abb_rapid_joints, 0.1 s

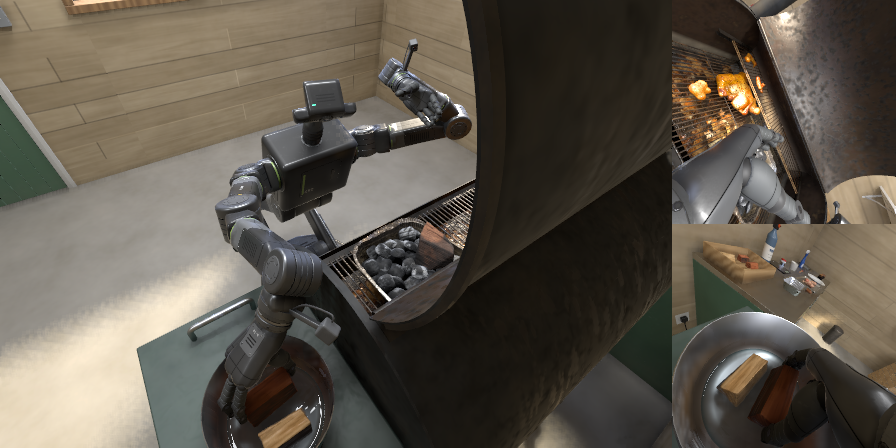R joints 131 25 -95 28 -122 97 -103, 709 -450 1030, 15 -1 -99, 16 -99 3, 86, tips 15 -3 124, 24 98 125, 6 97 125, -10 41 57, -21 40 52. L joints 123 57 -19 139 -97 104 -12, 350 190 1229, 63 -77 12, -75 -57 32, 96, tips 15 12 123, 21 -106 124, 4 -106 125, -13 -107 122, -28 -104 102. Torso joints 117. Camera 933 -455 1620, -59 39 -71, 55 84 0
T_ROB_R: MoveAbsJ [130.6,25.1,-95.1,28.2,-122.1,97.0,-103.3], vmax, fine, tool0;
T_ROB_R: g_MoveTo 85.6;
T_ROB_R: Set_thumb [14.9,-3.2,124.0];
T_ROB_R: Set_index [23.9,97.6,124.7];
T_ROB_R: Set_middle [6.2,97.3,125.2];
T_ROB_R: Set_ring [-9.7,41.1,57.3];
T_ROB_R: Set_little [-21.4,40.5,52.2];
T_ROB_L: MoveAbsJ [123.4,56.5,-19.2,138.8,-97.3,104.1,-11.7], vmax, fine, tool0;
T_ROB_L: g_MoveTo 96.0;
T_ROB_L: Set_thumb [15.0,12.0,123.1];
T_ROB_L: Set_index [21.1,-105.6,124.2];
T_ROB_L: Set_middle [3.9,-106.2,125.3];
T_ROB_L: Set_ring [-12.6,-106.9,121.5];
T_ROB_L: Set_little [-28.2,-104.4,102.2];
Set_torso [117.3];

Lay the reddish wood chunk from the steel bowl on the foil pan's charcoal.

T_ROB_R: MoveAbsJ [134.0,27.8,-93.6,32.5,-121.8,96.3,-99.8], vmax, fine, tool0;
T_ROB_R: g_MoveTo 71.0;
T_ROB_R: Set_thumb [15.9,16.4,125.2];
T_ROB_R: Set_index [23.4,85.3,126.4];
T_ROB_R: Set_middle [5.9,89.3,125.3];
T_ROB_R: Set_ring [-10.6,41.7,56.7];
T_ROB_R: Set_little [-20.9,40.2,52.4];
